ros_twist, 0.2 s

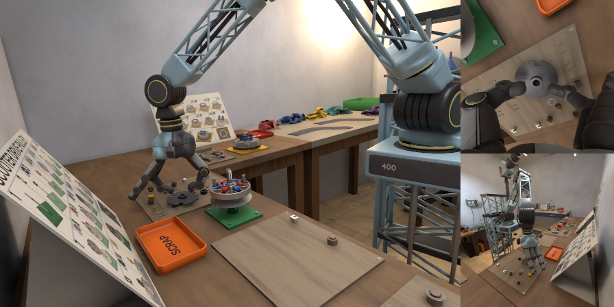R 587 -452 33, 0 0 -100, 77 -64 0, 38, tips 0 -32 158, 30 125 157, 0 29 160, -30 124 157. Base. Camera 950 187 321, -64 -73 -26, -73 67 -9

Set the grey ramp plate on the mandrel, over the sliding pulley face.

twist: {linear: {x: 0.002, y: 0.001, z: -0.006}, angular: {x: 0.01, y: 0.01, z: -0.02}}
gripper: {position: 0.038}
thumb: {thumb_x: 0.000, thumb_y: 0.000, thumb_z: 0.000}
index: {index_x: 0.000, index_y: 0.000, index_z: 0.000}
middle: {middle_x: 0.000, middle_y: 0.000, middle_z: 0.000}
ring: {ring_x: 0.000, ring_y: 0.000, ring_z: 0.000}
cmd_vel: {linear: {x: 0.000, y: 0.000}, angular: {z: 0.00}}
